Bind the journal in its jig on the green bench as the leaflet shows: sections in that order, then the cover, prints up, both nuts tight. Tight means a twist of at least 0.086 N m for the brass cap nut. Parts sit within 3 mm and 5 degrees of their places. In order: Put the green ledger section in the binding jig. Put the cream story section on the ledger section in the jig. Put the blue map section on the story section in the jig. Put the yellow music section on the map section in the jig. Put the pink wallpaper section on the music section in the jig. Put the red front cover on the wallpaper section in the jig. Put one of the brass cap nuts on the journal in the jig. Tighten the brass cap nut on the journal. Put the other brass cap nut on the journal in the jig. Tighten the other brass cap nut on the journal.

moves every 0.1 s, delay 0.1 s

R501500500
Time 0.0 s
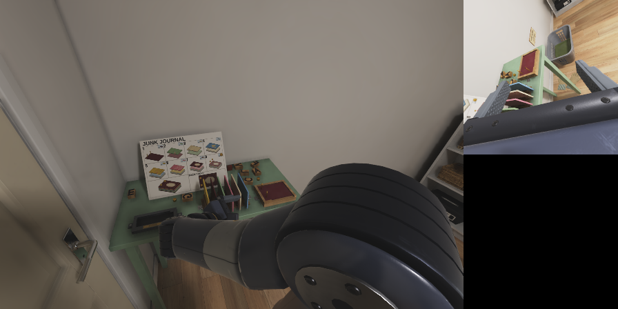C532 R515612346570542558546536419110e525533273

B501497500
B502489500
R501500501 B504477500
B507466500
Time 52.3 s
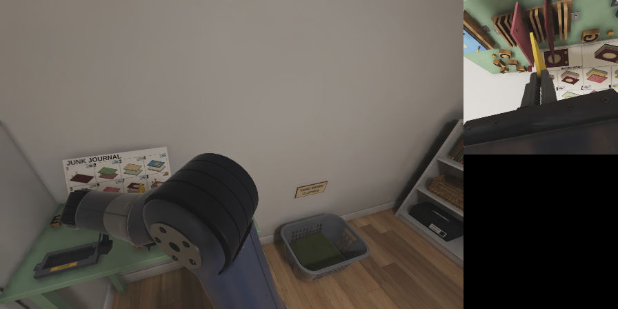C532 R429622357503578563407526473005e495539287

R569507512512499465500
R568509512512499466500
R566512512511500467500
R564516511510500468500
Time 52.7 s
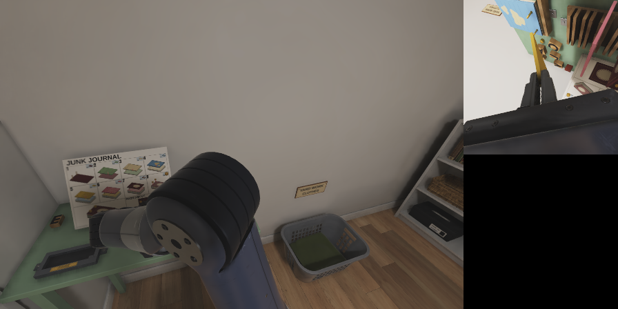C532 R461626363539552576437575481005e494540289

R562519511510499470500
R560521510509499472500
R556523509508500474500
R553526508508500476500
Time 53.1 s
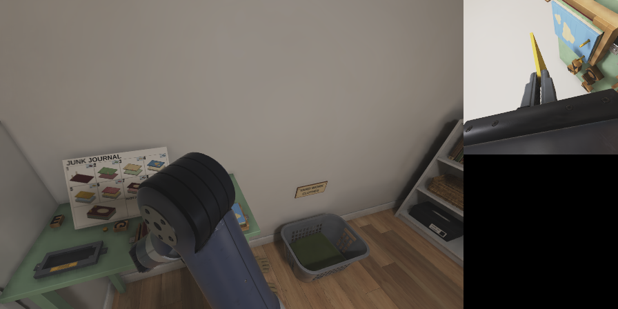C532 R483633367553525581470595491005e489544296

R545529507507499479500
R535531505505499484500
R522533503503500490500
R513534501501500495500
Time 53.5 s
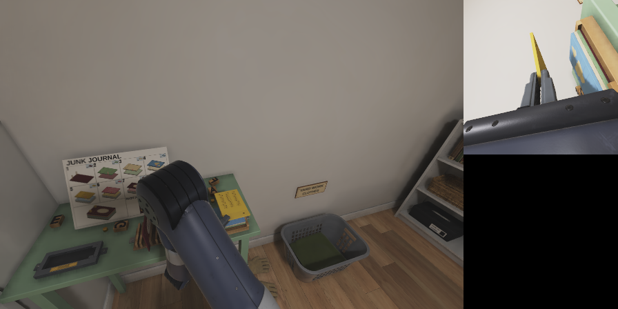C532 R500646370556502583497600499005e477558312

R506528500
R502518500
R501509500
hold
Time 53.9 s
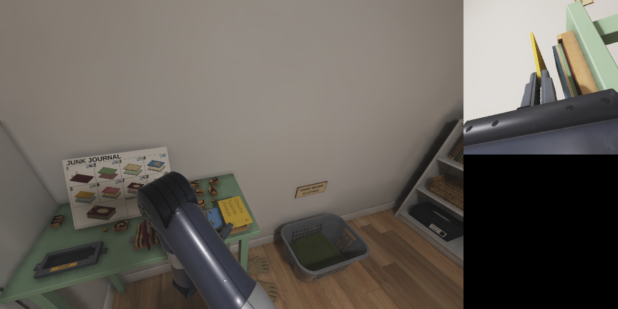C532 R502656370556500583500600500005e470571321

hold
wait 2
R501499499501500500500
R500500499
R500500499
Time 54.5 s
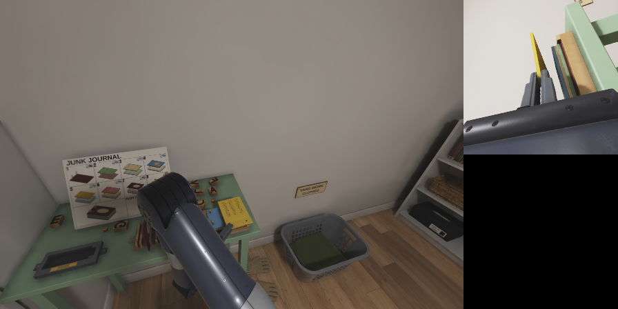C532 R502656370556500583500600500005e469572321

hold
hold
R501507500
R501514500
R501515500
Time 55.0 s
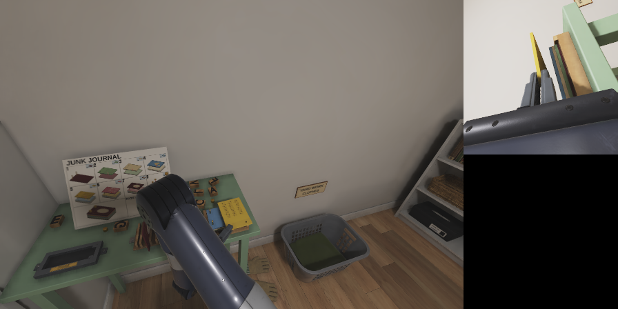C532 R502659370556500583500600500005e468573322

R501511499499500500517
R501506499
R501502500500500500500
hold
